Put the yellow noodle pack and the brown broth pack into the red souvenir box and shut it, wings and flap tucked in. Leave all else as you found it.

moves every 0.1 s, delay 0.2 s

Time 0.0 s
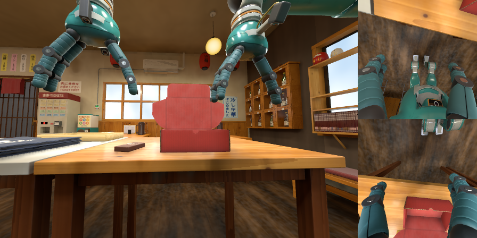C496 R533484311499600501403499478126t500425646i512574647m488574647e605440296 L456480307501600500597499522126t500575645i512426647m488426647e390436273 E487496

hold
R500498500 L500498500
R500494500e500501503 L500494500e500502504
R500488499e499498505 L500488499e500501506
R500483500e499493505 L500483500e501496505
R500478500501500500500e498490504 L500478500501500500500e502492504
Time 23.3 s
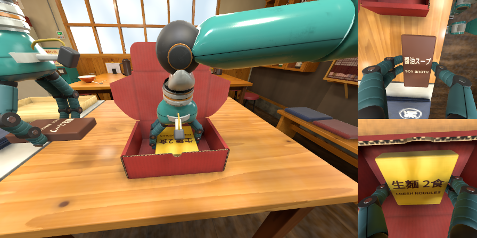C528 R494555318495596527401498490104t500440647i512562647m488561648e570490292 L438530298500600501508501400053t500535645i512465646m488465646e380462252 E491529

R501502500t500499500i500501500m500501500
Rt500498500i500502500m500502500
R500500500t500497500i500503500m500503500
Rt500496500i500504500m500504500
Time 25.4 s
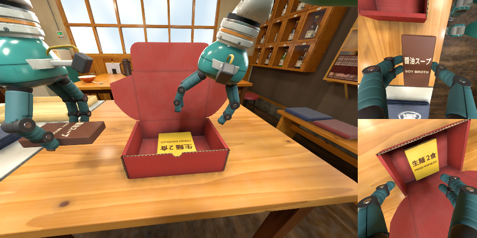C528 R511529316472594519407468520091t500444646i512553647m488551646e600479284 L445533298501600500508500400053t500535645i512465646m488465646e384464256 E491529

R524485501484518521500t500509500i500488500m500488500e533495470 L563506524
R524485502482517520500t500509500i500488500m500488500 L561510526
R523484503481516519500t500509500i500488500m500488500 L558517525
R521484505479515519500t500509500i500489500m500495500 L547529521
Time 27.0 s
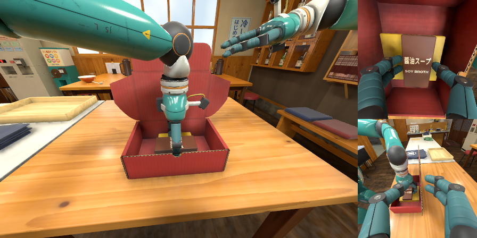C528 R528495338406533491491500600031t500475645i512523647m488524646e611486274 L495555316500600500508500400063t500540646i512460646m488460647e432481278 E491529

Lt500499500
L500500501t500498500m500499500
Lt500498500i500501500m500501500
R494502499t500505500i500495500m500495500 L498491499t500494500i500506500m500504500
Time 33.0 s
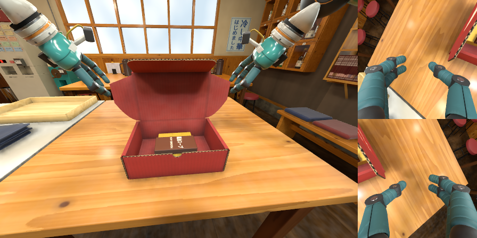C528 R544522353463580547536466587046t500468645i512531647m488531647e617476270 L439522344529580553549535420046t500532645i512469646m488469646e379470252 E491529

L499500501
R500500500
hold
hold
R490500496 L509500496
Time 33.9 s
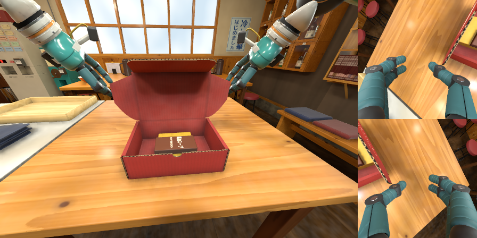C528 R539521350463580547535466587046t500468645i512531647m488531647e616477271 L444522341528580553550535421046t500532645i512469646m488469646e380470252 E491529

R482499474500499501500 L524499479500502499500t500504501
R479499480500496501500t500494501 L526499486500505499500t500506501
R480499487499492501500t500495501 L522500493499509499500t500506501
R481498492499487500500t500496501 L519499497499514499500
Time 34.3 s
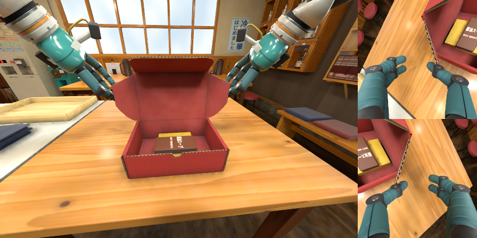C528 R534521339462580547534465587044t500470645i512531647m488531647e618476269 L451522332529580552548535420043t500530645i512469646m488469646e378469251 E491529

R483498495499483500500t500497501 L516498499499517499500t500503501
R486499496499482501500 L513498499499518500500
R488499497498482501500 L512498499499519500500
R489498498498481501500t500499500 L512499500498519499500
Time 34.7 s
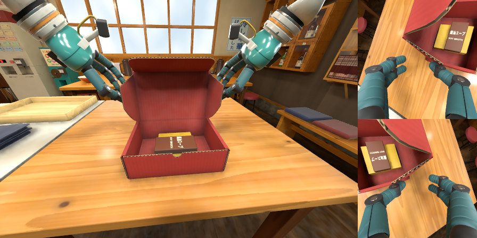C528 R527521336455581538518466592047t500467646i512531647m488531647e616477271 L458521330538580545533534412047t500533646i512469646m488469646e380470253 E491529

R488498498499481501500t500501500 L511500500498518499500
R488499498499481500500 L511500500499518499500t500499500
R489500497499482500500 L511499499500518500500
R493503490504487501500 L509503491505513500500
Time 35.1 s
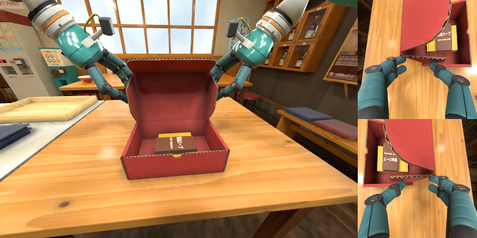C528 R521520334445581521488468594048t500466646i512531647m488531647e612479274 L463521330551581530504532405048t500534646i512469646m488469646e383472256 E491529

R497507481509492502500e514501489 L507507481510508500500t500499499e487502488
R500512474513495503500t500501499 L505513473514504500500
R502517472516497503500 L503517472516502499500
R503521472517499504500 L502521473516502499500
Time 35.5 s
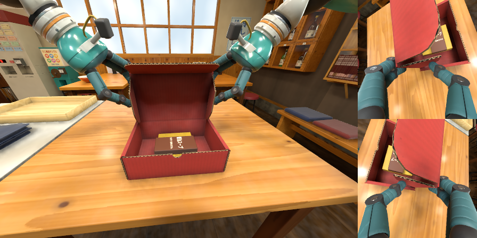C528 R518522329440578518472459587047t500467646i512531647m488531647e612480274 L467522324555578528487541410047t500533646i512469646m488469646e383473255 E491529

R504524473516499504500i500498500 L501524474516502499500
R506527477515498503500 L499526477516501499500t500498500i500502500m500501500
R507526481514498503500i500496500 L497524480514501499500t500494499i500505499m500504499
R505516488508499502500i500498499m500499500 L497515489508501500500t500491498i500508498m500507499
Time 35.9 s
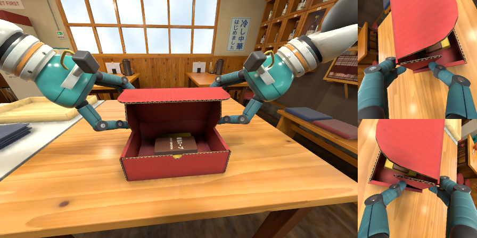C528 R520531317436569534473438573047t500468645i512534647m488531647e622483263 L467531313557569545486562423047t500532645i512467647m488469646e375478245 E491529

R502506496t500504500i500495499m500496500 L499505497503500500500
Rt500508499i500493499m500493499 Lt500496499i500506499
Rt500510498i500491498m500492498 Lt500499501i500505500
Rt500506499i500494499m500495499 Lt500500501i500504500m500500501
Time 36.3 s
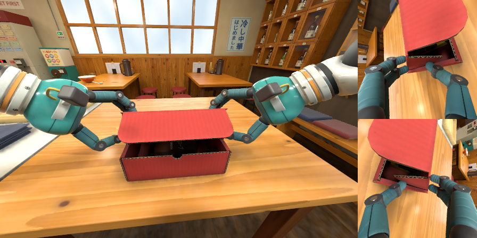C528 R521536313434563540474430566046t500469645i512533647m488530647e626487256 L466537309558563552486570430036t500526644i512470646m488475645e371485238 E491529

Rt500504499i500494499m500494499 Lm500499501
Rt500501500m500496500
R502497506497502501500i500496500m500498500e499491504 L500499500497501501500t500500501i500502500
R508487520488506502500t500495501i500502500m500504501 L500496501488502503500t500504500i500498500m500496500
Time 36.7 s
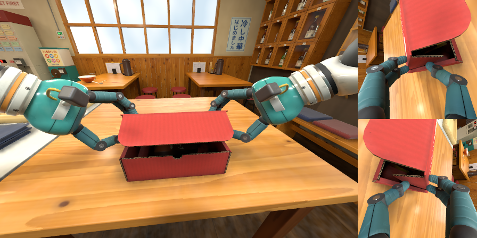C528 R521536314434563540473430567036t500475644i512530646m488526646e626487256 L466537309558563552486570430036t500526645i512472646m488475646e372485238 E491529

R513478534480509503500t500487502i500509501m500512501 L499493503481503505500m500495500
R512477540474511505500t500484501i500513500m500516500 L499491503477503506500t500512500i500491500m500488500
R508480538471513506500i500510500m500512500 L500491503476503507500i500491500
R500487530469514506500 L500490502475504507500i500491500
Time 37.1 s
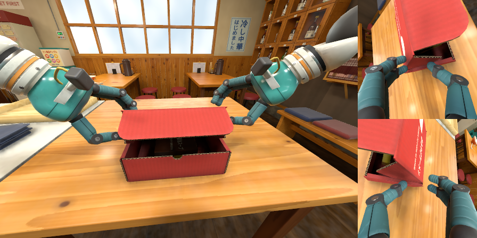C528 R525531324435569533483445582048t500467646i512533647m488532647e625480260 L466535310555575536480554419043t500530645i512469646m488471646e374478244 E491529

R493496522468514506500 L500490502475504507500
R486504516467515506500 L500488502475504507500i500499500
R481509512466515506500 L501487501475503506500i500502500
R474514507467515506500 L503483499475503506500
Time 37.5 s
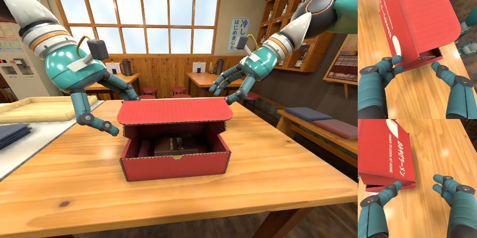C528 R525526336433573512505489599065t500459645i512540646m488541647e615481271 L466531310548588503471519406060t500539645i512460646m488462646e383471255 E491529

R466518503467516506500 L505478497475502507500
R463521501467516506500e464517518 L509475495478500505500
R464522500468515506500 L515476494482496503500
R467520497472513505500 L523484496490488499500
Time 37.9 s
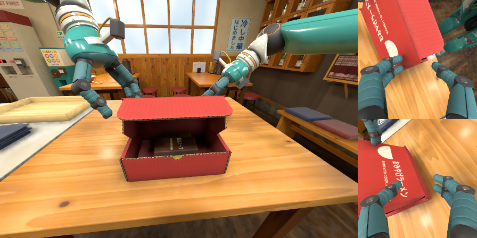C528 R512533338426567491526540588065t500458645i512540646m488541647e601488281 L468522309539586469468481407060t500539645i512462646m488462646e397468267 E491529

R471518493477511504500 L530493500497480496500
R480514487486506502500 L534499502500477495500e493500497
R489510484 L533500502501479495500e494499497
R497506489 L521500502500487496500
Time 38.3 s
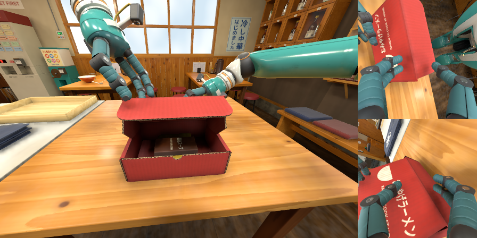C528 R498540336419555480535573560065t500458645i512540646m488541647e587496286 L479516307549581467486470406060t500539645i512462646m488462646e402467270 E491529

R500502495 L507499501
hold
L499500500501500500500
hold
